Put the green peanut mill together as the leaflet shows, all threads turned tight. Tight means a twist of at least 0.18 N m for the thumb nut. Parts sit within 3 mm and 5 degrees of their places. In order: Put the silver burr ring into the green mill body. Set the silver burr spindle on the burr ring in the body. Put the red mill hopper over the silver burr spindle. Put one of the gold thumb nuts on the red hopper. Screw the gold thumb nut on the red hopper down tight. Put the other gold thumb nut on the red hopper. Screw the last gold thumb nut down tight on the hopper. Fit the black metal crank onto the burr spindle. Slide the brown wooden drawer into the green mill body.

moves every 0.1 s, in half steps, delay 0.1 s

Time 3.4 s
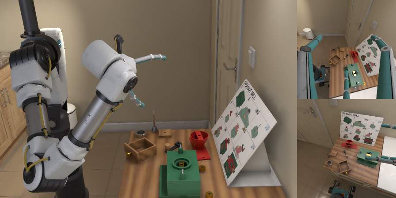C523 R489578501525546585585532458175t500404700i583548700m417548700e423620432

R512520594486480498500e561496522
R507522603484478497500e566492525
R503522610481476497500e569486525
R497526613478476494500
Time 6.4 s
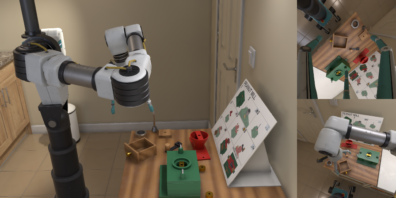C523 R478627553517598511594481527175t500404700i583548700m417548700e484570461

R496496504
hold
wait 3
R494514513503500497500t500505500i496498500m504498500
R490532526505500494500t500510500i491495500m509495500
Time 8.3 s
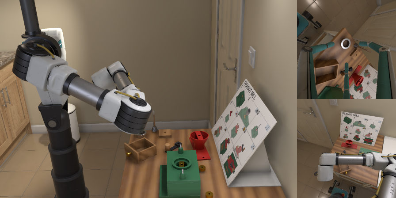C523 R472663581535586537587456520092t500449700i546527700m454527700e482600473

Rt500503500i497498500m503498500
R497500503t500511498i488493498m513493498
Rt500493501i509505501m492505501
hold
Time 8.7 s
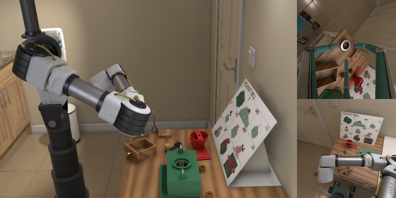C523 R472664582536585538587454519068t500458699i534520699m465520699e481601474

Rt500493501
hold
hold
hold
R503502506496500504500
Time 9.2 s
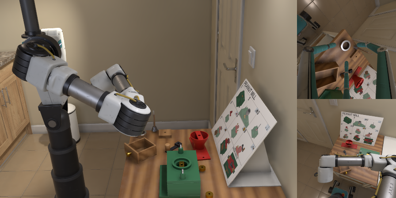C523 R472664582536585538587455519082t500452700i541524700m459524700e481601474

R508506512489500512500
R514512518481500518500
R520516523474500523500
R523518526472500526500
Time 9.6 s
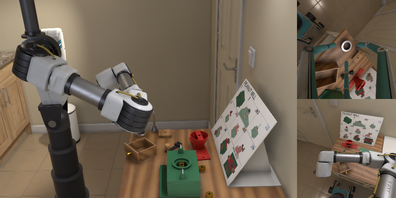C523 R474667584528591529591465523082t500452700i541524700m459524700e484599480

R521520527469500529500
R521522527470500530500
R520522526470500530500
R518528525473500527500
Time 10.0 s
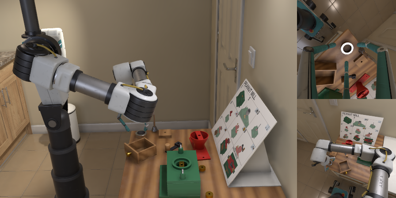C523 R477671587513598514595484527082t500452700i541524700m459524700e487598489

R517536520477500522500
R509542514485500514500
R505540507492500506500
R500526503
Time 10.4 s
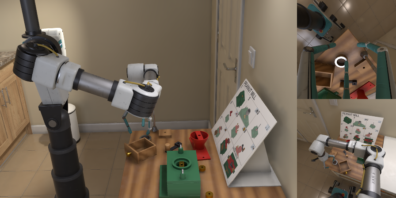C523 R479677589500600501596500528082t500452700i541524700m459524699e488599500

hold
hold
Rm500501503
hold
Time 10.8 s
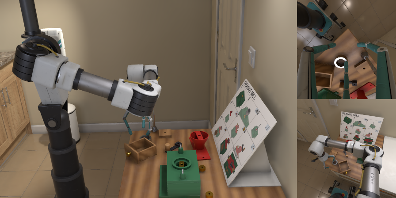C523 R479678589501600499596499528082t500452700i541524700m459523697e488599502

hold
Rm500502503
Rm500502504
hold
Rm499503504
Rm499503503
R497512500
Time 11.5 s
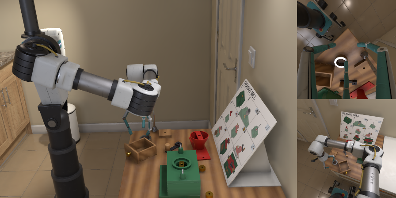C523 R479678589502600498596499528081t500452700i541524700m459523699e488599503

R497502500
R497488500m499504503
R499470501m499503502
R499456501
R499452501m500499498
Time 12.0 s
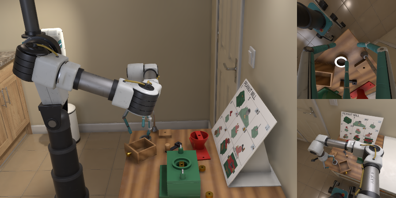C523 R479676589501600499596500528083t500452700i541524700m458526702e488598502

R497462500m501498498e502490491
R499476501
Rm500499499
hold
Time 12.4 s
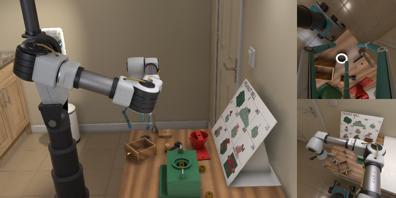C523 R479669589500600500596500528082t500452700i541524700m459524700e489596501

hold
R504496487
R511496470
R522494452
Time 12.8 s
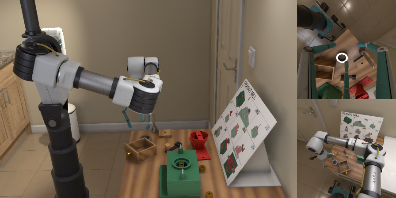C523 R479669588500600500596500528082t500452700i541524700m459524699e489596500

R525492442
R524492446
R518494457
R510496477
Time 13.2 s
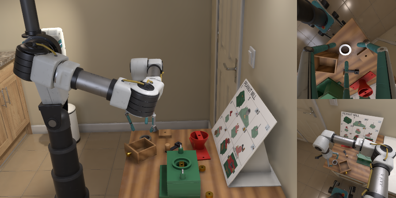C523 R484668578500600500596500528082t500452700i541524700m459524699e489594490

R502498491
hold
hold
hold
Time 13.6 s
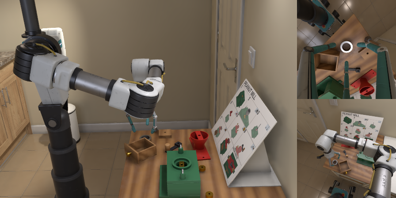C523 R485668576500600500596500528082t500452700i541524700m459524699e488593487

R499498501500502500500
hold
hold
hold
R497514503
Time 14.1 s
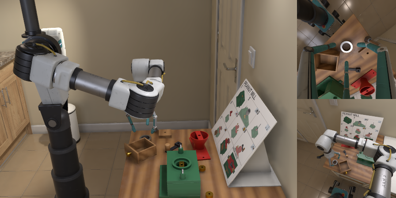C523 R485668576500600500596500528082t500452700i541524700m459524699e488593487

R497532503
R497548503
R499552501
R499548501
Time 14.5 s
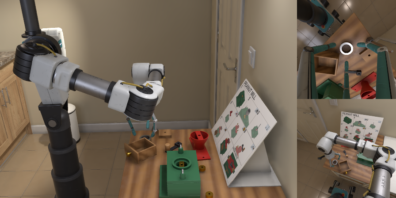C523 R485674576500600500596500527082t500452700i541524700m459524699e487596487

R499538501
R497522500
R499508501
hold
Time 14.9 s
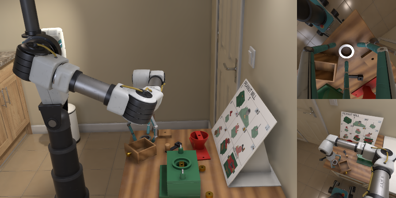C523 R485680576500600500596500528082t500452700i541524700m459524699e486599488

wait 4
Rt500505500i496498500m504497500
hold
Rt500505500i496498500m504497500
Rt500505500i496497500m504498500
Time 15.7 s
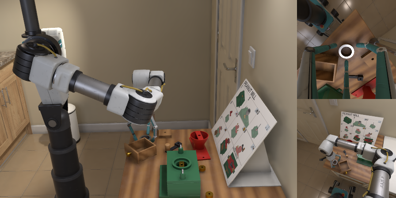C523 R485680576500600500596500528074t500457700i538522700m462521700e486599487

Rt500505500i496497500m505498500
Rt500505500i496497500m505498500
Rt500505500i495498500m504497500
Rt500505500i495498500m504497500
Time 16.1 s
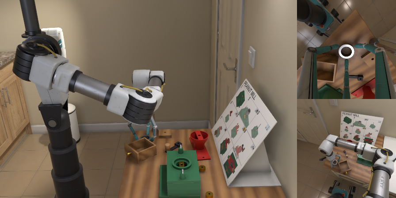C523 R485680576500600500596500528062t500463700i533519700m468519700e486599487

Rt500506500i495498500m504497500
Rt500506500i496497500m505498500
Rt500501500i496497500m501500500
Rt500505499i495497499m506497499
Rt500513497i485491496m516490496
Rt500521494i475486492m525485492
R499486501t500522494i473485491m527484491
